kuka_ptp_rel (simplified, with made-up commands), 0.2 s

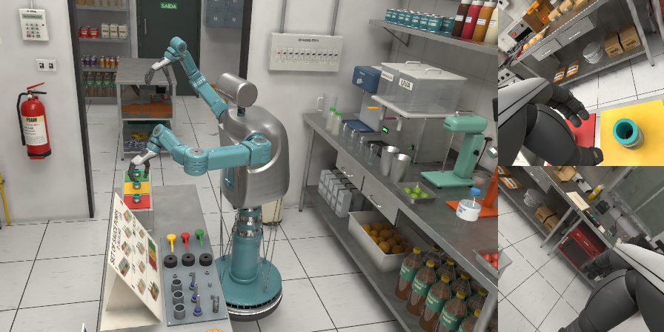R joints 148 70 -81 95 -84 110 -154, 403 -409 486, 0 0 -100, 100 0 0, 96, tips 15 -12 123, 21 106 124, 4 106 125. L joints 100 18 -86 96 53 -98 99, 568 58 185, 4 -5 -100, -91 -41 -1, 40, tips 15 -19 124, 24 -75 125, 7 -74 125. Torso joints 264. Base. Camera 731 1739 1039, -34 -84 -42, -94 34 8

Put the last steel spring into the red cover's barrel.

R: PTP_REL {A1 -0.01, A2 0.07, A3 0.01, A4 0.02, A5 0.00, A6 -0.01, A7 -0.03}
L: PTP_REL {A1 -0.49, A2 8.26, A3 0.74, A4 7.52, A5 0.53, A6 -0.66, A7 -0.34}
L: GRIP(41.0)
